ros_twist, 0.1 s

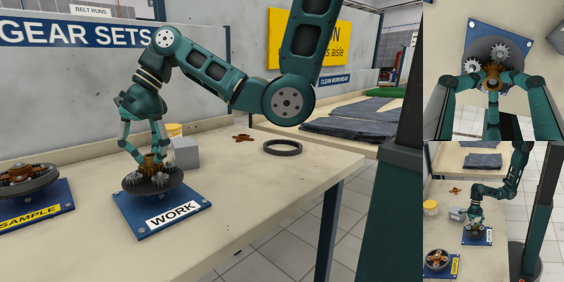R 310 273 114, 0 0 -100, -7 -100 0, 25, tips 0 -22 151, 17 10 150, -17 10 151. Base. Camera -174 361 295, 85 -43 -31, -47 -88 -5

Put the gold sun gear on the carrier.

twist: {linear: {x: 0.000, y: -0.001, z: -0.051}, angular: {x: 0.00, y: 0.00, z: 0.00}}
gripper: {position: 0.011}
thumb: {thumb_x: 0.000, thumb_y: -0.011, thumb_z: 0.005}
index: {index_x: 0.016, index_y: 0.010, index_z: 0.011}
middle: {middle_x: -0.016, middle_y: 0.010, middle_z: 0.010}
cmd_vel: {linear: {x: 0.000, y: 0.000}, angular: {z: 0.00}}
